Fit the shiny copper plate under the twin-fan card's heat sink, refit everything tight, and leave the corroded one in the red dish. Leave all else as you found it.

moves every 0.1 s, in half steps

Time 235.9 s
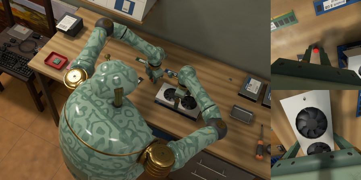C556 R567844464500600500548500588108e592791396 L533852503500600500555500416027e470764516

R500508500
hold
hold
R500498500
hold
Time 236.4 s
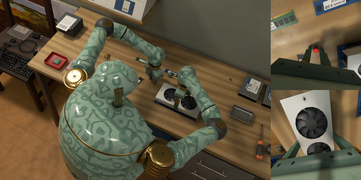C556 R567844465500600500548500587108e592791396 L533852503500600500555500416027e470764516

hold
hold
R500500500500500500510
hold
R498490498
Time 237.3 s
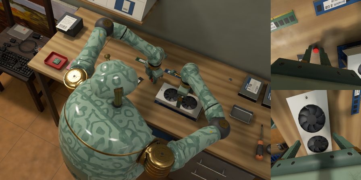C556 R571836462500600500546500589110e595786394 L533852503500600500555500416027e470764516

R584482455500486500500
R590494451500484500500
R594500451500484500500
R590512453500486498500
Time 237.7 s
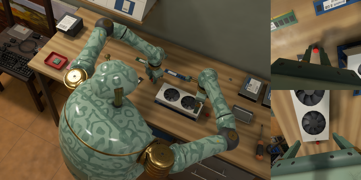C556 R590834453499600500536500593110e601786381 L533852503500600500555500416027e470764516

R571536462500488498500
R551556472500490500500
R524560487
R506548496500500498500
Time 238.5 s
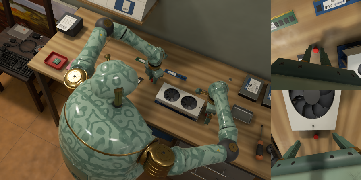C556 R602847447500600500529500596110e601795374 L533852503500600500555500416027e470764516

R500526502500500500460
R500528502500500500460
R500520500500500500460
R498512500500500500471
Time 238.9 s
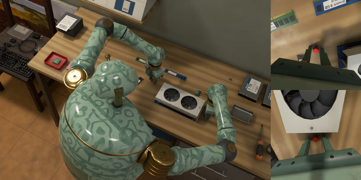C556 R602853447500600500529500596029e600798375 L533852503500600500555500416027e470764516

hold
hold
hold
R500498498500500500484 L500498500500500500484
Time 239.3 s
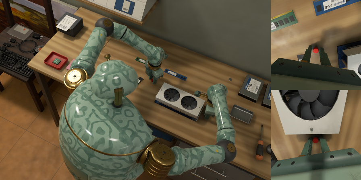C556 R602853447500600500529500596017e600798375 L533852503500600500555500416024e470764516

hold
L498500498
L498500498
R500486500500476500500 L498488500502494500500
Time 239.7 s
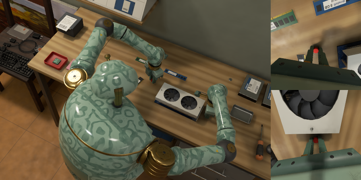C556 R602853447500600500527500596017e600798375 L533852503500600500555500417016e470764516

R500466500500430500500e500500502 L500468500502482500500
R498452500500398498500 L500450500500474500500
R498450498500388498500 L498442498500470500500
R498448500500386500500 L500438496500466500500
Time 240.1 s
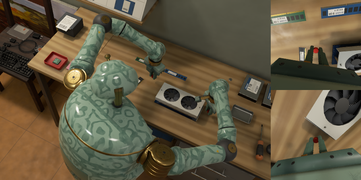C556 R602843447500600500454500589017e600797375 L533841503500600500571500430016e469758515

R496452500500386500500 L504440490500460502500
R490458502500386500500 L511452468500454502500
R484468503500386500500 L522472441500450500500
R476478507500386498500 L531490423500448500500
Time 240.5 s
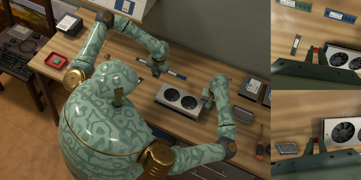C556 R600835448500600500403500523017e600796377 L537833494500600500591500459016e472748511

R468490511500388498500e485522521 L533502419500450500500
R461498515498388500500e479528525 L531506427500456500500
R457502515498392500500e479530525 L522506443500466500500
R466504511500416500500 L513502464500478500500
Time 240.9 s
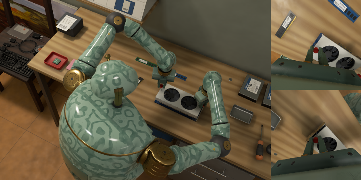C556 R591835451500600500417500445017e596801382 L543834480499600500599501487016e485744503

R484502505500460500500 L505500484
hold
hold
hold
R500508500 L500508502
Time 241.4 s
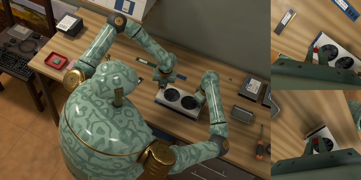C556 R590835451500600500423500437017e595803383 L544834479500600500599500489016e486744502

R500518500 L500516502
R498520500 L500518500
R498518500 L500518500
R500510500
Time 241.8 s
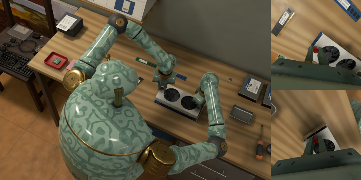C556 R590839451500600500423500437017e593806383 L544838479500600500599501489017e487746502

hold
hold
hold
R500502500500550500500 L500502502500550498500
R500502500500600500500 L500502500498600498500
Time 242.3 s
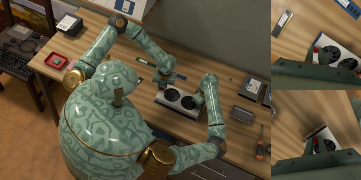C556 R590839452500600500414500448017e594805383 L544838479500600500597500475017e486747503

R500502498500618500500e514476490 L500502500498618500500e489538520
R500502498500618500500 L500502500498618500500
R500502498500618500500 L500502500498618500500
R500502500500618500500 L500502500498620500500
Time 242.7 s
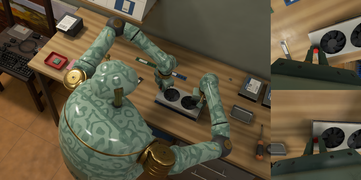C556 R590839452500600500406500534017e597799381 L544838479500600500543500410016e484755508

R500502500500620500500 L500502500498622498500
R500502500500618500500e508478496 L500502500498620498500
R500502500500620500500 L500502500498620500500
R500502500500620502500 L502502500500620500500
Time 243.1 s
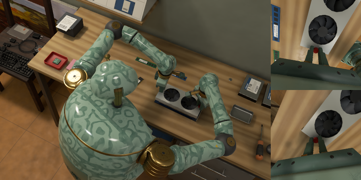C556 R590839452500600500469500595017e599793380 L544838479500600500455500411016e482764510

R500502500502618502500 L502502502498620498500
R500500500502618500500 L502500502498622498500
R500500500500618500500 L502500502500620498500e496528504
R500500498500620502500 L502500502500620498500
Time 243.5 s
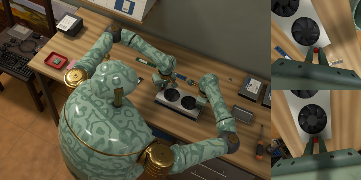C556 R590839452500600500554500584017e601787380 L544838479500600500402500479016e481771511

R498500498500620502500 L502500502500622498500
R498500500500618502500 L504498502498620498500
R498498500500618502500e502480502 L504498502498620498500
R498498498500618500500 L504498500500620496500
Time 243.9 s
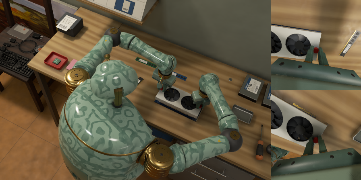C556 R590839452500600500600500510017e602782380 L544838479499600500423499563016e480778512

R498498498500618502500 L504496498500620496500
R498498500500620502500 L504496498498622498500
R498498500500620500500 L502496496498620498500
R498498500502620500500 L502496496498622498500
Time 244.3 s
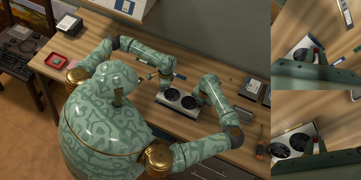C556 R591839451500600500570499428017e602776380 L544838480499600501501499600016e480784511

R498496500502620500500 L502494496498622498500
R498496500502612502500 L502494496498614498500
R496496500502570502500 L502494496498572498500
hold
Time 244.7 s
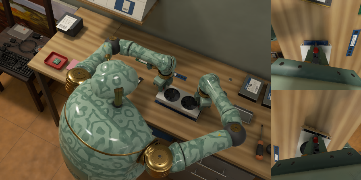C556 R591839451500600500503500400017e602771381 L544838480500600501568500573016e479790510

hold
R496496500500500500500 L502494496498502498500
hold
hold
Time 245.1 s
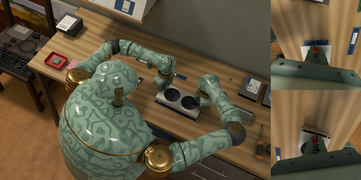C556 R591839451500600500500500400017e602770381 L544838480500600501570500571016e479791510

R496496500500448500512 L502494496498450500512
R496496500500398500500 L502494496500400500500
R498498500500382500500 L502494498500384500500
R500500498500380500500 L498498500500382500500
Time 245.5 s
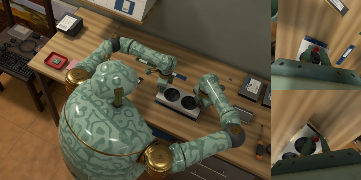C556 R590839451500600500556500417029e602774380 L544838479500600500519500598028e480785511

R500500500500380500500 L498500500500380500500
R500498500500380500500 L498498498500382500500
R500498500500382498500 L498498500500382500500
R500500498500382498500 L498500500500382502500
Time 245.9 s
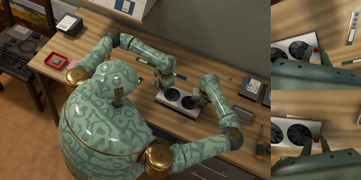C556 R590839452500600500600500493029e602780380 L544838479500600500435500576028e480778512

R500500498500380500500 L500500500500380502500
R500498500500382500500 L500498500500380502500
R500498500500382498500 L498498500502380500500
R498500500500380498500e494534502 L498498500502380500500
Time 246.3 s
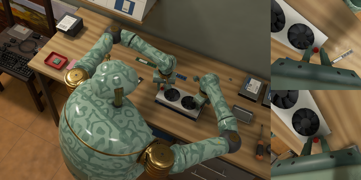C556 R590839451500600500568500574029e601786380 L544838479500600500400500496028e481771512

R498500500500382498500 L500498498500382500500
R500500500500380498500 L500500498500380502500
R500498500500380498500 L498498500500382502500
R498498498500380500500 L498498500500382500500
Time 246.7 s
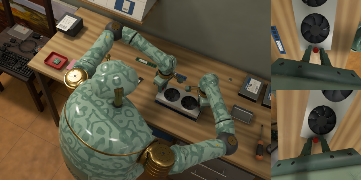C556 R590839452500600500484500599029e600792380 L544838479500600500441500419028e482764510

R498498498500382500500 L498498500502382500500
R500500500500380498500 L498498500502380502500
R500500500500382498500e486532506 L498498500500380502500
R500498500500382498500 L500500500500382500500
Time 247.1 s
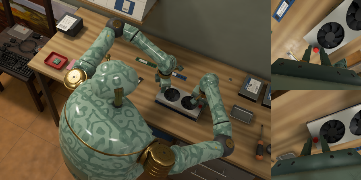C556 R590839452500600500413500549029e598798381 L544838479500600500526500404028e484757508

R500498498500382498500 L500500500502384500500
R498500498500390498500 L498498498502390500500
R498500500500432500500 L498498498500430500500
R500500500498478500500
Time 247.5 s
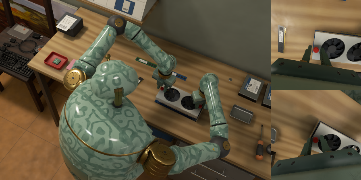C556 R590839451500600501402500478029e595803381 L544838479500600500584500446028e485750505

R500498500
R498498500500500500500 L500498500500500500500
hold
hold
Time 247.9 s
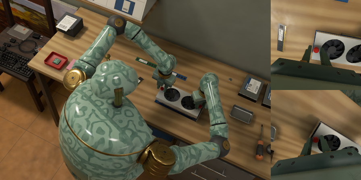C556 R590839452500600500403500476029e595803382 L544838479500600500585500448028e485750505

R500498498500550500483e504494498 L500500498500550500483
R500498498500600500500 L500500498498600498500
R500500500500620500500 L498500500498620498500
R498500500500620500500 L500498500500620500500e492532514
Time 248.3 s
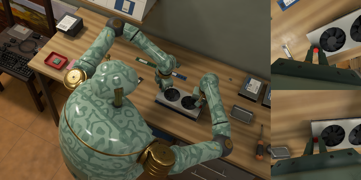C556 R590839451500600500411500545017e597799381 L544838479500600500531500405017e484756508

R498500500502618500500 L500498498500618500500
R498500500502620500500 L500498498498620498500
R498500500500618502500e506478498 L500498498498618498500
R498500500500618502500 L500498498498620500500
